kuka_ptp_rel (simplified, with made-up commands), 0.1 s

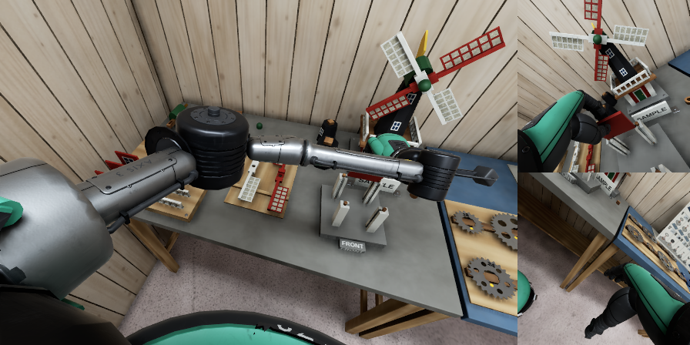R joints -48 -1 46 108 68 -50 -64, 115 -449 797, 1 1 -100, 100 0 1, 96, tips 15 -12 123, 21 106 124, 4 106 125, -13 107 122, -28 104 102. L joints 73 -7 -93 72 18 -87 95, 529 -145 1039, 32 7 -95, -93 -16 -32, 1, tips 14 -39 124, 24 -54 125, 7 -56 125, -10 -43 56, -22 -42 51. Torso joints 399. Base. Head 17 49. Camera 80 23 1454, 62 19 -76, 30 -96 0

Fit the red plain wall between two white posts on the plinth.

R: PTP_REL {A1 -0.04, A2 -0.02, A3 0.01, A4 0.08, A5 -0.01, A6 -0.01, A7 0.03}
L: PTP_REL {A1 -1.17, A2 -0.10, A3 0.85, A4 0.24, A5 -2.14, A6 -0.80, A7 -0.41}
L: GRIP(0.0)
